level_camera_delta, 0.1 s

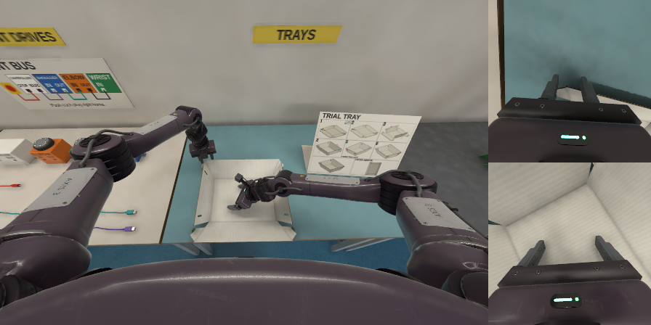R -38 687 308, -55 80 24, 40 0 92, 100. L -187 654 493, 0 100 9, 97 -2 23, 42. Base. Head 0 54. Camera 705, 0 81 59, 100 0 0

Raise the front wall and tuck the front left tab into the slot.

R505517501499501497501 L500492485491500500499 B500500500 E501500
